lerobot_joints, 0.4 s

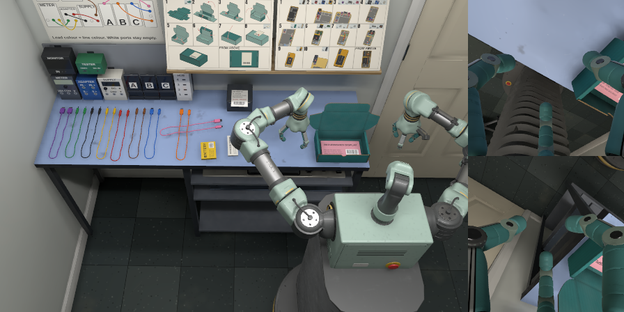R joints 86 41 -73 99 138 -137 17, 510 -241 925, 0 -7 -100, -2 100 -7, 52, tips 0 -34 147, 29 17 147, -29 17 147. L joints 105 38 -104 96 -110 102 -3, 522 203 924, 0 0 -100, 89 -46 0, 83, tips 0 54 146, 41 -23 146, -41 -24 146. Torso joints 284. Base. Camera -610 436 2421, 57 1 -82, 0 -100 -1
{"right_j1.pos": 85.7, "right_j2.pos": 41.2, "right_j3.pos": -73.2, "right_j4.pos": 99.2, "right_j5.pos": 138.4, "right_j6.pos": -137.2, "right_j7.pos": 17.4, "right_grip.pos": 36, "right_thumb_x.pos": 0.0, "right_thumb_y.pos": -34.0, "right_thumb_z.pos": 146.8, "right_index_x.pos": 29.2, "right_index_y.pos": 16.8, "right_index_z.pos": 146.8, "right_middle_x.pos": -29.3, "right_middle_y.pos": 17.0, "right_middle_z.pos": 146.5, "left_j1.pos": 105.2, "left_j2.pos": 37.7, "left_j3.pos": -103.5, "left_j4.pos": 95.9, "left_j5.pos": -110.3, "left_j6.pos": 102.0, "left_j7.pos": -2.7, "left_grip.pos": 58, "left_thumb_x.pos": 0.0, "left_thumb_y.pos": 54.0, "left_thumb_z.pos": 146.5, "left_index_x.pos": 40.6, "left_index_y.pos": -23.5, "left_index_z.pos": 146.2, "left_middle_x.pos": -40.9, "left_middle_y.pos": -23.8, "left_middle_z.pos": 146.0, "t1.pos": 283.6, "forward.pos": 0.0, "left.pos": 0.0, "turn_left.pos": 0.0}

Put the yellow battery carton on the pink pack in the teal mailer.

{"right_j1.pos": 85.7, "right_j2.pos": 41.2, "right_j3.pos": -73.3, "right_j4.pos": 99.2, "right_j5.pos": 138.4, "right_j6.pos": -137.2, "right_j7.pos": 17.4, "right_grip.pos": 37, "right_thumb_x.pos": 0.0, "right_thumb_y.pos": -33.9, "right_thumb_z.pos": 146.8, "right_index_x.pos": 29.1, "right_index_y.pos": 16.6, "right_index_z.pos": 146.8, "right_middle_x.pos": -30.0, "right_middle_y.pos": 17.6, "right_middle_z.pos": 147.2, "left_j1.pos": 108.6, "left_j2.pos": 48.7, "left_j3.pos": -109.2, "left_j4.pos": 92.8, "left_j5.pos": -109.6, "left_j6.pos": 101.2, "left_j7.pos": -34.4, "left_grip.pos": 60, "left_thumb_x.pos": 0.0, "left_thumb_y.pos": 51.3, "left_thumb_z.pos": 146.5, "left_index_x.pos": 43.7, "left_index_y.pos": -24.9, "left_index_z.pos": 146.7, "left_middle_x.pos": -43.5, "left_middle_y.pos": -25.1, "left_middle_z.pos": 146.4, "t1.pos": 283.6, "forward.pos": -0.1, "left.pos": -0.1, "turn_left.pos": 0.0}
